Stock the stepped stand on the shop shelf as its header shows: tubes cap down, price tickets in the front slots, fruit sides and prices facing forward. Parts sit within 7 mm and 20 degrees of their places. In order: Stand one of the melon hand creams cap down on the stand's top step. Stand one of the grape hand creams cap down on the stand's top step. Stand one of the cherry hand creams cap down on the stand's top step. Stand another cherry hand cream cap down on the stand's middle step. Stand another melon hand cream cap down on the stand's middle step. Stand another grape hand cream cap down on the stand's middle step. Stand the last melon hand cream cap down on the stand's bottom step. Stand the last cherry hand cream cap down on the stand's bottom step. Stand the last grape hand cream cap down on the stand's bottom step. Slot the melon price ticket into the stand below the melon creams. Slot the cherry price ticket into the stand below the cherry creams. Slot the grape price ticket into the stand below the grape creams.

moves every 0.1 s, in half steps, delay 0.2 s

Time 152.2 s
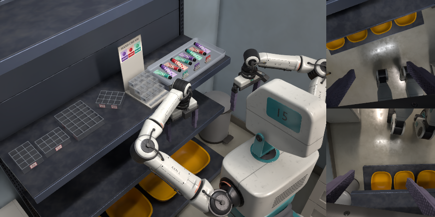C544 R584778536500600500418500443128e657724528 L508778492500600500582500557128e474722426

hold
R499500496 L496500490
R499500490 L490500473
R496498479 L480500446
R493498468 L471500418
R491498460 L464498403
R491498458 L463498398e470518400
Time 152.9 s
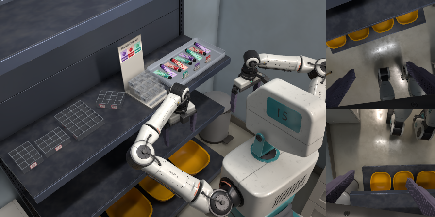C544 R583778532500600500418500443128e657723527 L504778481500600500582500557128e468724415

R493500459 L461500397e477522398
R491500460 L463500396e481532400
R491498460 L464500397e487538403
R493498459 L463500398e494544404
R491498460 L463500398e501550405
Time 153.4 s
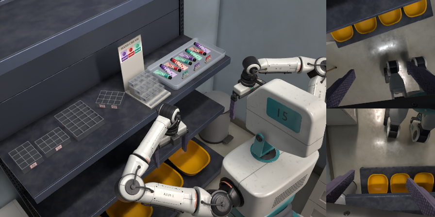C544 R581777521500600500418500443128e655720526 L494778453500600501582499557128e462732387

R491500460 L463500398e508554407
R493500468 L467500414
R496498476 L478500439
R499500487 L487500468e510510473
L494498489
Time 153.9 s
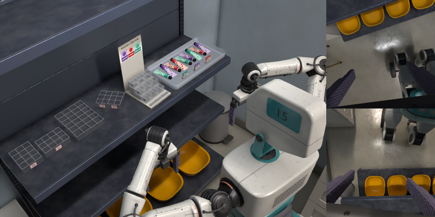C544 R579777511500600500418500443128e652717525 L485778429500600501582499557128e464745365

R500500500
L500500500
hold
R500496500 L500496500
R500486500e501482499 L500486500e499486501
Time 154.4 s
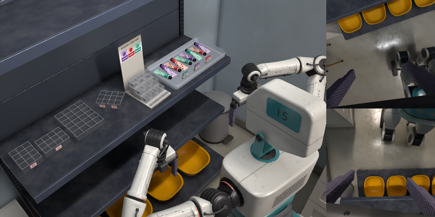C544 R579777511500600500418500443128e652717525 L484778427500600500582500557128e464745363

R500472500e501466499 L500472500e500470500
R500460500e501458499 L500460500e500458500
R500450500e500458497 L500450500e500454503
R500450500e499458499 L500450500e500456503
R500458500e500460500 L500456500e499460501
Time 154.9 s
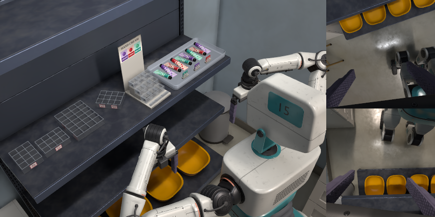C544 R579768511500600500418500443128e652708525 L484769427500600500582500557128e464736364

R500462500e500460500 L500462500e500460500
R500462500e500460500 L500462500e500460500
R500458500e500460500 L500458500e500460500
R500460500e500460500 L500460500e500460500
R500462500e500460500 L500462500e500460500
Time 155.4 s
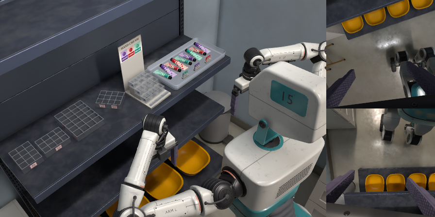C544 R579756511500600500418500443128e652697524 L484757427500600500582500557128e464725364

R500462500e500460500 L500462500e500460500
R500460500e500462500 L500462500e500460500
R500466500e501464501 L500468500e500464497
R500480500e500470503 L500478500e500472497
hold
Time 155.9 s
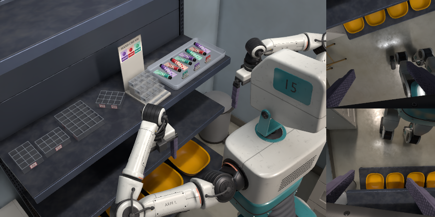C544 R579746511500600500418500443128e652686525 L484747427500600500582500557128e464714364

hold
hold
hold
R500498500
B500500499
B500500493
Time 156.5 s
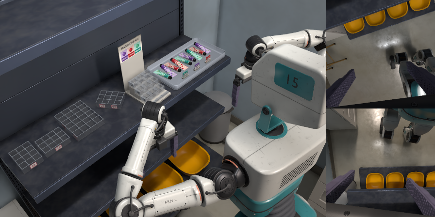C544 R579745511500600500418500443128e652685525 L484746427500600500582500557128e464713364

B500500483
B500500471
R501500501 L501500501 B500500461
B500500452
R503500500 L500500503 B500500444
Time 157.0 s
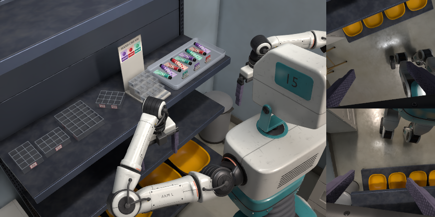C544 R586745511500600500413500450128e661685519 L485746436500600500587500550128e460713374

B500500436
B500500431
B500500427
B500500424
B500500422
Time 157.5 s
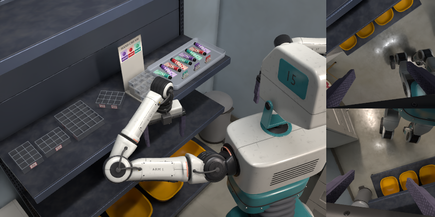C544 R609745510500600500404500473128e684685499 L493746462500600500596500527128e453713408

B500500422
B500500425
B500500429
B500500433
B500500439
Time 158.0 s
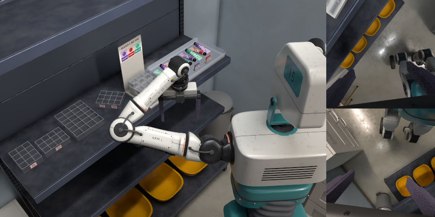C544 R635745500500600500400500502128e703685469 L509746488500600500600500498128e456713448

B500500447
B500500456
B500500466
L499500499 B500500476
R499500501 B500500487
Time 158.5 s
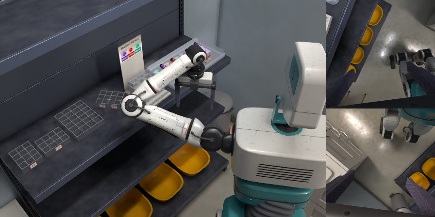C544 R650745490500600500402500521128e710685446 L524746502500600500598500479128e464713473

L499500499 B503500496
B512500500
R499500501 B525500501
B539500500
B550500500
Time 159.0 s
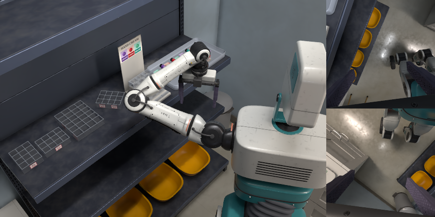C544 R652745494500600500403500523128e712685449 L527746508500600501597500477128e466713480

B557500499
B560500500
B559500500
B555500500
B548500499
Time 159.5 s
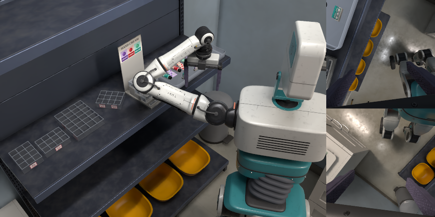C544 R659745524500600500403500523128e719685479 L534746538500600500597500477128e473713510

B538500500
B525500500
B511500500
B502500503
B499500509
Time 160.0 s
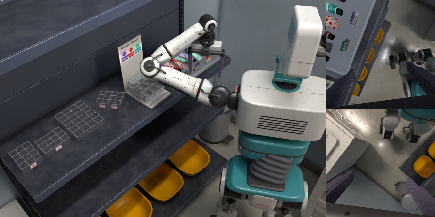C544 R663745542500600499403500523128e723685497 L538746557500600500597500477128e477713528

B499500516
B500500523
B501500530
R499500501 L499500499 B501500536
B500500542
